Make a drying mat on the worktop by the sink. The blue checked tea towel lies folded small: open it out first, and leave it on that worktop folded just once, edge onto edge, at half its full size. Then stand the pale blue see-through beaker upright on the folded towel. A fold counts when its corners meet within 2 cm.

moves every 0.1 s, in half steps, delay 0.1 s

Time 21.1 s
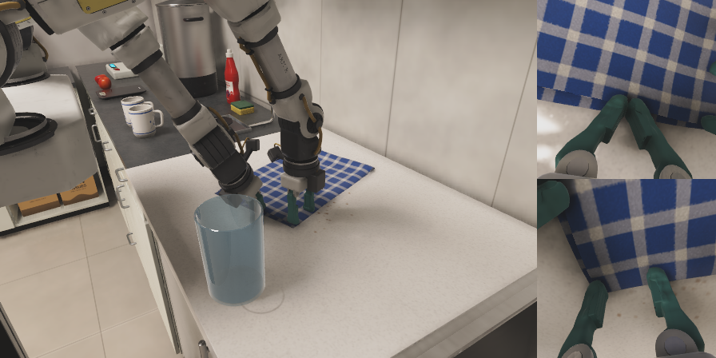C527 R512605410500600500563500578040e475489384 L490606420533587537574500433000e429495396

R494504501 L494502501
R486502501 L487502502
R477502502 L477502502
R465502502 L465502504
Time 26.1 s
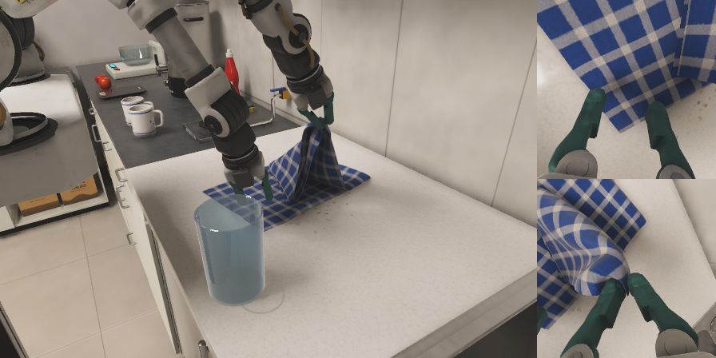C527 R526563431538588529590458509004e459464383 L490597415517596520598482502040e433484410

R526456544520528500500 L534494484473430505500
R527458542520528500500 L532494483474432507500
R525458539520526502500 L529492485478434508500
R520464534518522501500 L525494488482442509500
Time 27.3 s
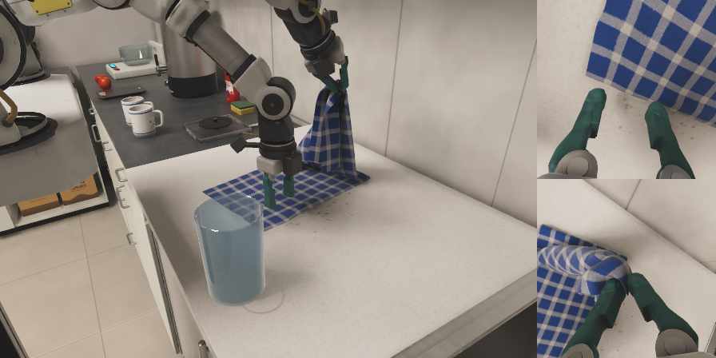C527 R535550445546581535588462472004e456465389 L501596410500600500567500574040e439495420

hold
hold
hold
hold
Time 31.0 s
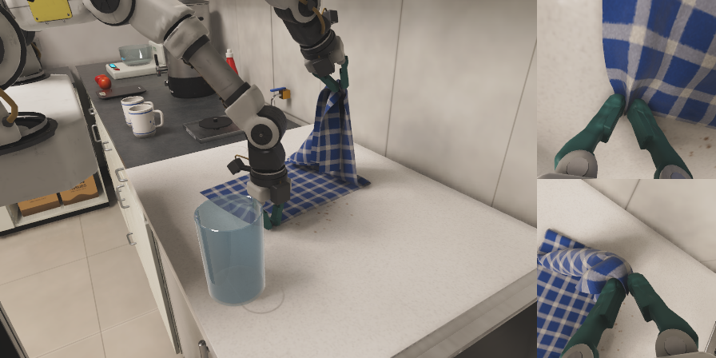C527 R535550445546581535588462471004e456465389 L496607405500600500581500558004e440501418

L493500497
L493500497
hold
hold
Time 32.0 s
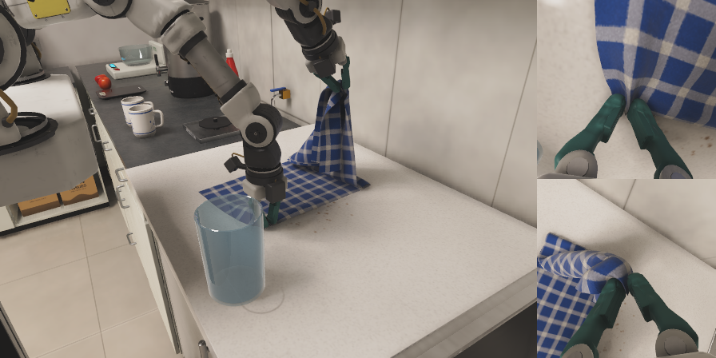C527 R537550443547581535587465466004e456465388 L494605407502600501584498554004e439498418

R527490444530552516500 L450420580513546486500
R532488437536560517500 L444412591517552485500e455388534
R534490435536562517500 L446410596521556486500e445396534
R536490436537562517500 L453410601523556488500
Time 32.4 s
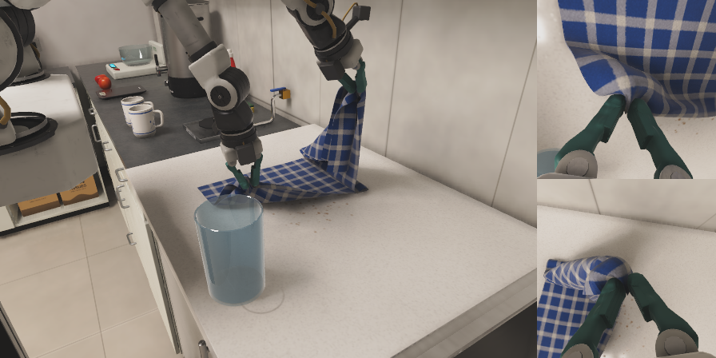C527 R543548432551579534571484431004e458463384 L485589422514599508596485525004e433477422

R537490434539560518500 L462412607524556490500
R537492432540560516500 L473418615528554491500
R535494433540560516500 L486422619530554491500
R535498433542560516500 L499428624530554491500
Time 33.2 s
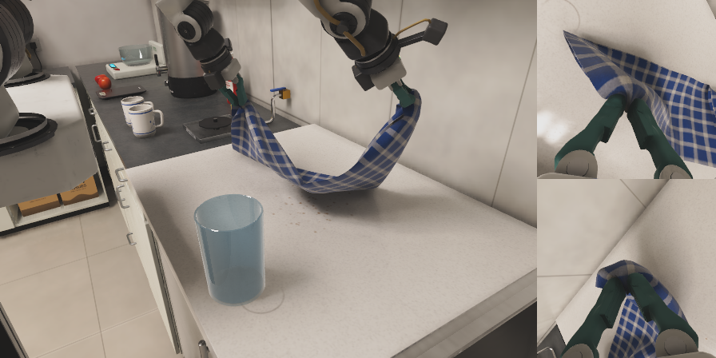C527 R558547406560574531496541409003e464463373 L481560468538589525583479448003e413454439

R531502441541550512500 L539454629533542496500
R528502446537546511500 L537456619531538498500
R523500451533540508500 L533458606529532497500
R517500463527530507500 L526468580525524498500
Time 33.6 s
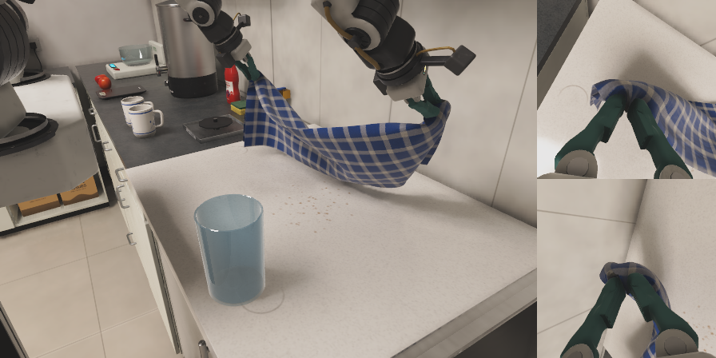C527 R564548395564571529464561429003e467465367 L489552493547582531564492424003e411456452

R511500474519520506500 L518478556517518497500
R505498485510510502500 L509488526509510498500
hold
L498498500
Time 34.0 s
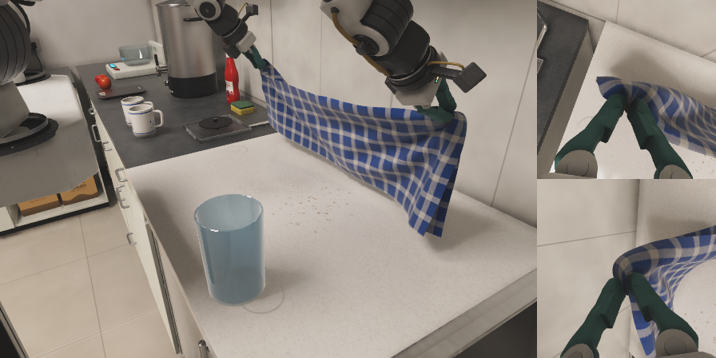C527 R567548390566570529454567442003e469466363 L493548503552579534555500417003e410458459

R496498499500500500500
hold
hold
hold
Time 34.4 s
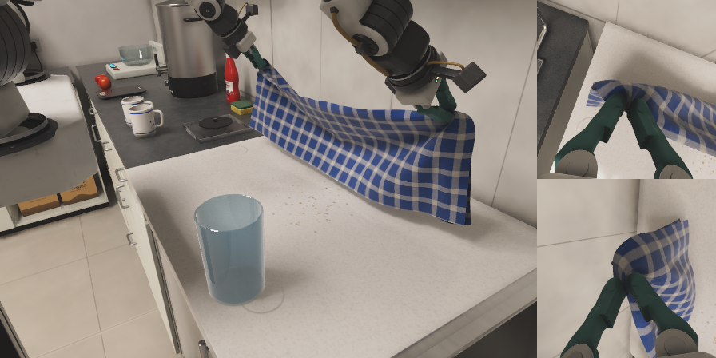C527 R567548390566570529454567442003e469466363 L493548503552578534556500417003e410458459

hold
hold
L496498497
hold
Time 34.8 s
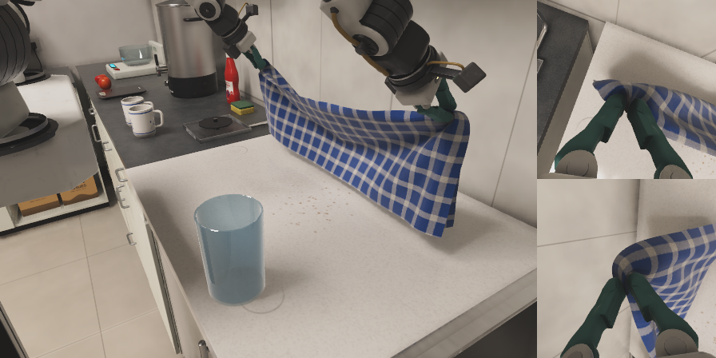C527 R567548390566570529454567442003e469466363 L493548503552578534556500417003e410458459

L498498498
hold
hold
hold
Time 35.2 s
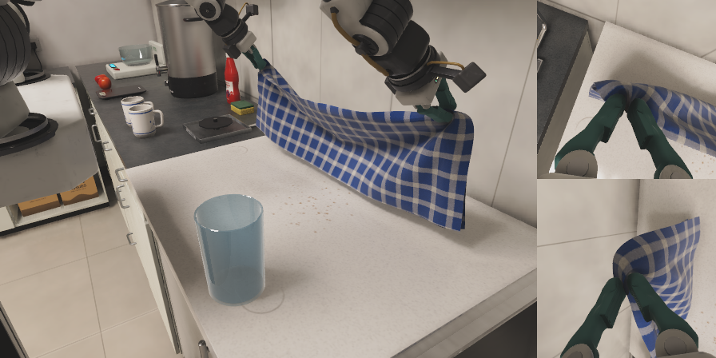C527 R567548390566570529454567442003e469466363 L493548503552578534556500417003e411458458

hold
hold
hold
hold
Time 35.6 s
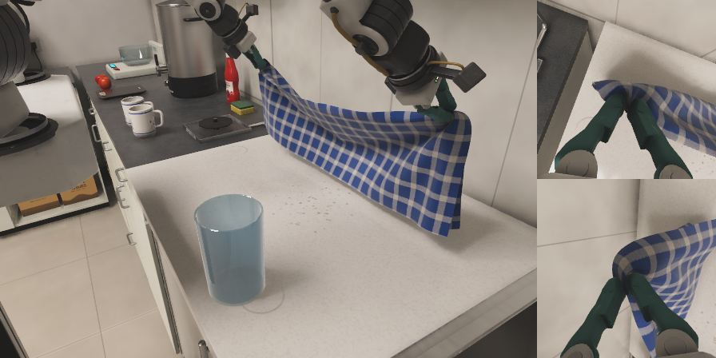C527 R567548390566570529454567442003e469466363 L493548503552578534556500417003e411458458

hold
hold
hold
hold
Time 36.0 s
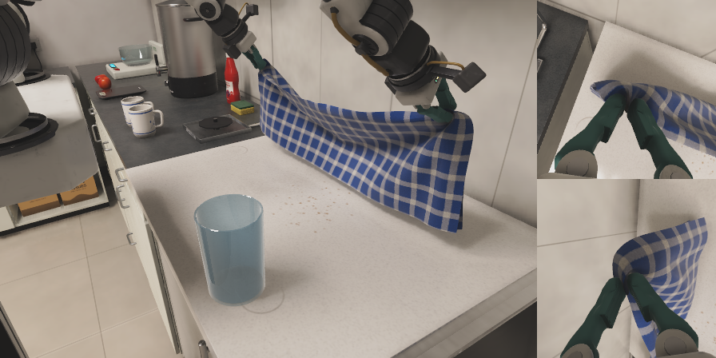C527 R567548390566570529454567442003e469466363 L493548503552578534556500417003e411458458

hold
hold
hold
hold
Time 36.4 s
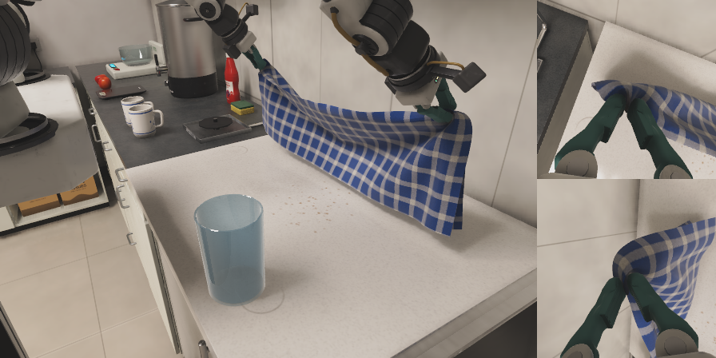C527 R567548390566570529454567442003e469466363 L493548503552578534556500417003e411458458

hold
hold
hold
hold
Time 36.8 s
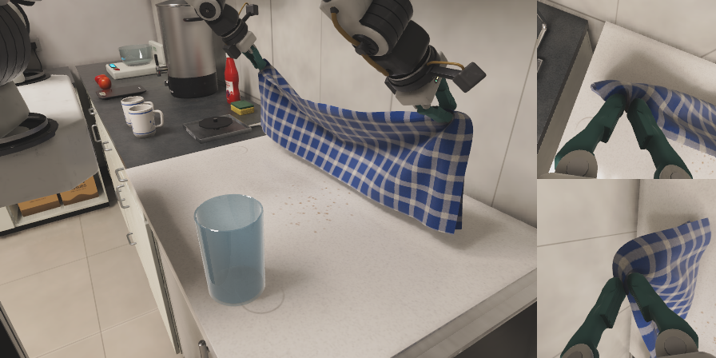C527 R567548390566570529454567442003e469466363 L493548503552578534556500417003e411458458

hold
hold
hold
hold
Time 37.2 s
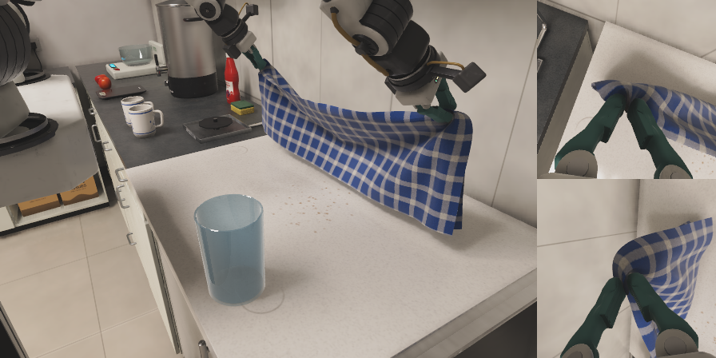C527 R567548390566570529454567442003e469466363 L493548503552578534556500417003e411458458

hold
hold
hold
hold
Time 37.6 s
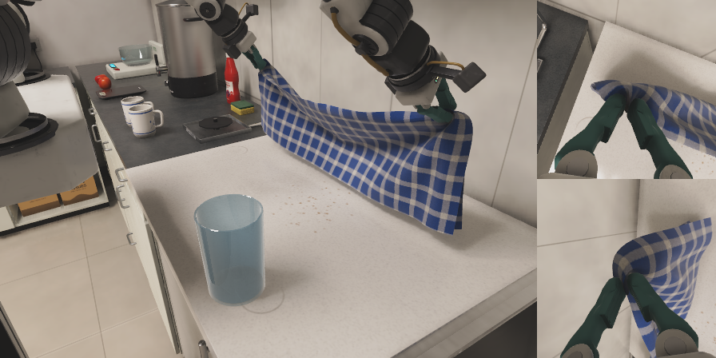C527 R567548390566570529454567442003e469466363 L493548503552578534556500417003e411458458

hold
R519500516503500496500 L522500514503500496500
R547500533504502491500 L549500533505500493500
R576504551507500485500 L578504553508500489500
R587506557508500481500 L588506563509500485500
R559518542504500489500 L561518544506500491500
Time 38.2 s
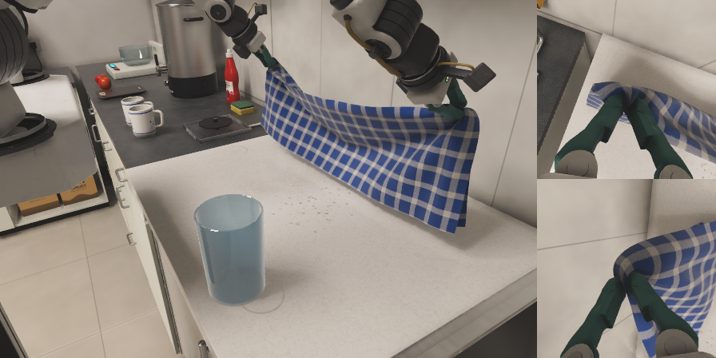C527 R575548396569565531457571444003e473473366 L501549508555575537556500417003e416464462

R514530513500500498500 L514530513502500498500
R456540474494500511500 L455540471494500509500
R415548442490500521500 L411548441489500516500
R395556430489500528500 L394556427486500522500
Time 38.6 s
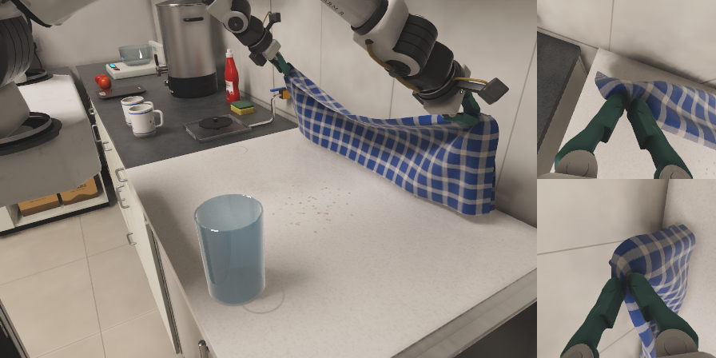C527 R581555400570565531458572444003e477480368 L507555512555575537556500417003e420470464

R395568432488500532500 L393566429483500525500
R400580437486502534500 L400578435483500527500e488494508
R403586439483502536500 L404584437483500527500
R403588439483502537500 L404588437480500529500
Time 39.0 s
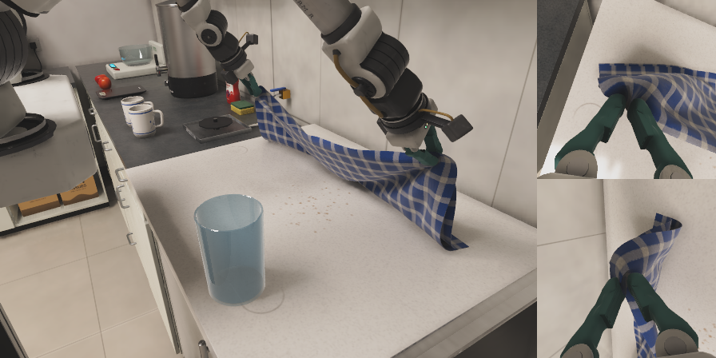C527 R561567386556579525446558439003e474474365 L487567498543586529556500417003e417465460

R404588437485502538500 L404588437480500529500
R405592440484502540500 L404592437480500531500
R409596440484502540500 L408594438480500531500
R420590449483502537500 L418588446480500529500
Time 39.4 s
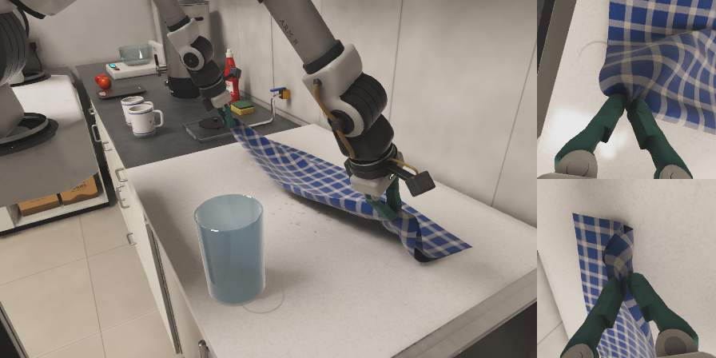C527 R543585375534593515433536435003e475476370 L468585486525595517556500417003e419468463

R429580454483502536500e515558541 L430580452481500527500
R447558468487502526500e512552535 L445560465486500522500
R460540476490502519500 L462542475489500514500
R478520488496502509500 L480518486495500507500
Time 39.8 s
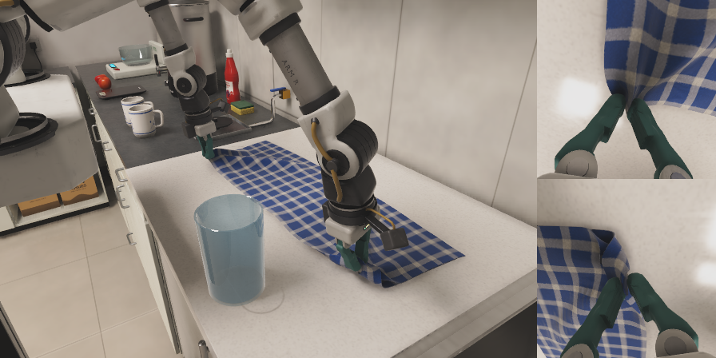C527 R529601366512599505427513433003e478486376 L455601477507600505556500417003e422477469

L491504494
R496500497500500502500 L496498499
hold
hold
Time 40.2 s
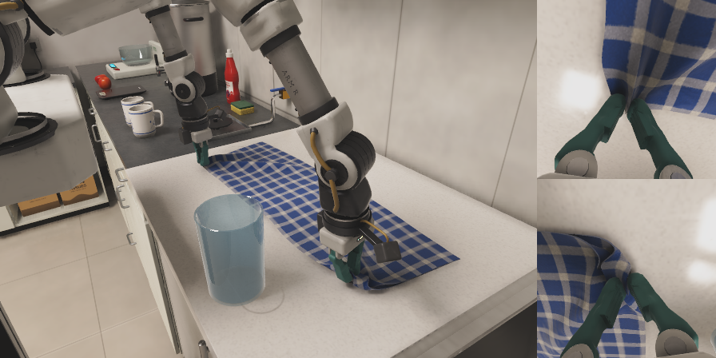C527 R527604364508600504426508434004e478489377 L452604475504600503556500417003e422479470

hold
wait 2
L500498500
hold
hold
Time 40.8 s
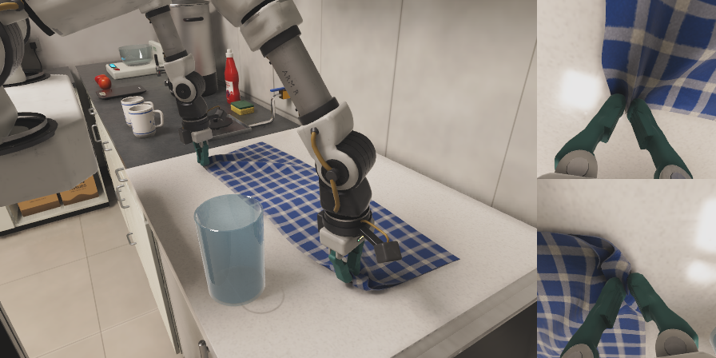C527 R527604364508600503426508434004e478489377 L452604475504600503556500417003e422479470

hold
R494500497500500500532 L496508499500500500540
R489500494500502500500 L496514501500500500540
R482502487500508502500 L493512507500500500540
R478502478499514506500 L490504512500500500540
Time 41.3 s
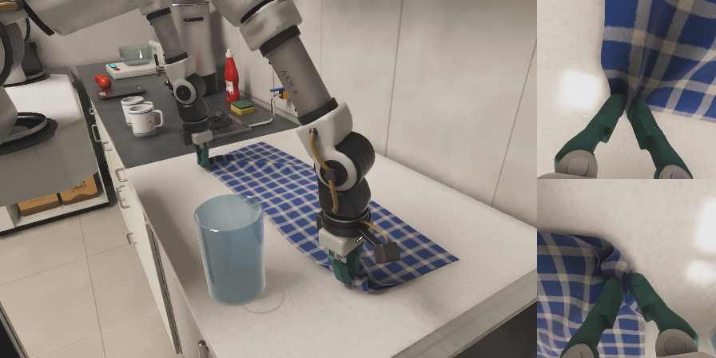C527 R526604364508600503425508434004e478488377 L452606476504600503556500417003e423480470

R475504473499518508500 L487500516500500500533
R475502473497520507500 L487500518
R475500473497520507500 L487500518
R474496475497518507500 L487498518
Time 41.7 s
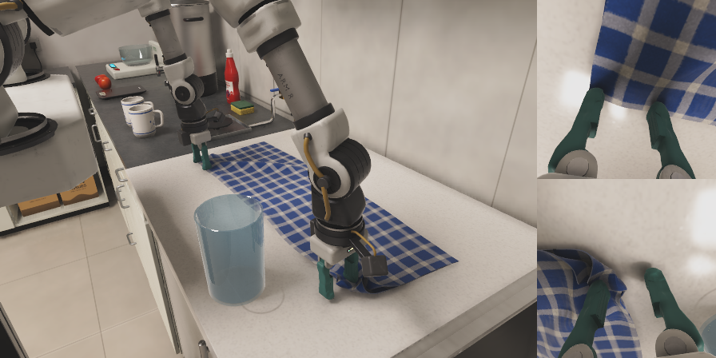C527 R522605359504600502418504443036e478488377 L450606478504600503556500417043e422480472

R481476480499512506500 L490484512
R490450490 L493468505
R496416497 L494444501
R494390499498496500500 L494426501
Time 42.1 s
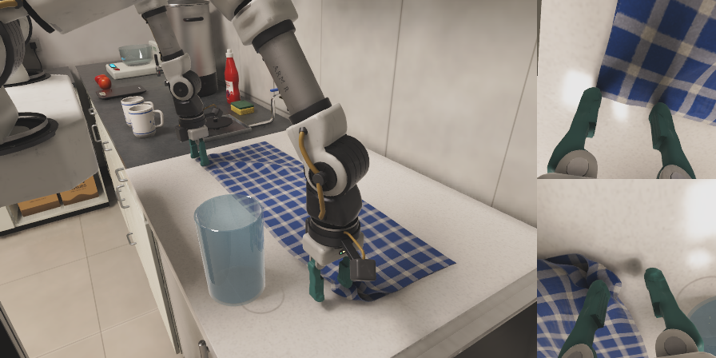C527 R518600355500600500413500450036e477485377 L449603481504600503556500417048e419478474

R482374501498478500500 L489404504498500502500e431438508
R463374501500456500500 L483392505497500504500e418434505
R445390502500438502500 L479394506497500506500e421440496
R429414501500428502500 L479410504497500506500
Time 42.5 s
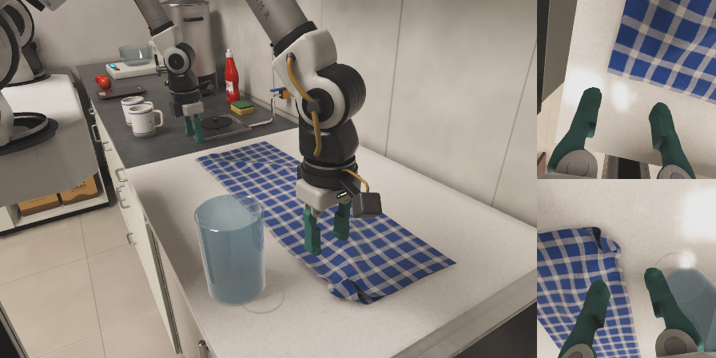C527 R515577355501600500421501438036e466468378 L447586482503600502556500417048e406466474

R411444498500424502500 L485438503495500505500
R397468495500422502500 L492464501
R393486494500428502500 L496484499
R399494495500434502500
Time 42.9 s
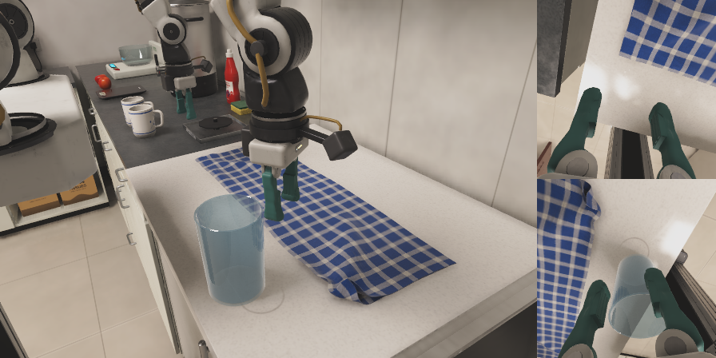C527 R499565355501600500460501408036e450453371 L444572482500600500556500417048e397458472

R421498498500450502500
R443500498500464502500
R468500498500480502500
hold
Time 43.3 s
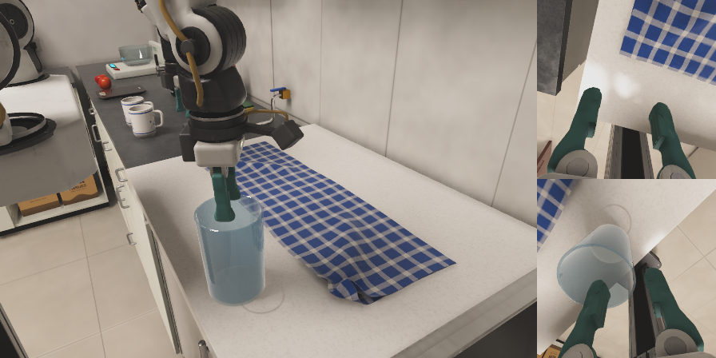C527 R483564355500600500495500400036e441447365 L444572482500600500556500417048e396458472

hold
hold
hold
hold
